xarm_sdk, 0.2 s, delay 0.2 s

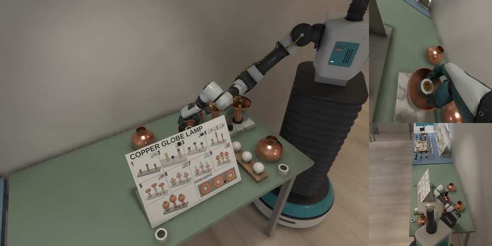R 467 -575 112, 0 0 -100, 37 -93 0, 31, tips 7 23 123, 24 72 125, 5 67 124, -10 43 56, -22 42 51. Base. Camera 1245 -203 857, -69 -35 -64, -42 91 -5
arm.set_servo_cartesian([467.1, -575.0, 111.9, 179.8, 0.3, 21.5])
arm.set_gripper_position(277)
arm.move_thumb(6.5, 23.2, 122.8)
arm.move_index(24.3, 71.9, 125.4)
arm.move_middle(5.4, 67.0, 124.3)
arm.move_ring(-10.2, 43.1, 55.9)
arm.move_little(-21.9, 41.7, 51.0)
base.move(0.0, 0.0, 0.0)

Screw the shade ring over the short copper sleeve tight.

arm.set_servo_cartesian([470.7, -571.7, 112.1, 180.0, 0.0, 21.0])
arm.set_gripper_position(433)
arm.move_thumb(12.5, 15.1, 124.0)
arm.move_index(24.5, 79.0, 125.5)
arm.move_middle(6.4, 79.1, 124.5)
arm.move_ring(-10.2, 40.6, 59.4)
arm.move_little(-20.9, 39.3, 53.5)
base.move(0.1, 0.1, 0.0)
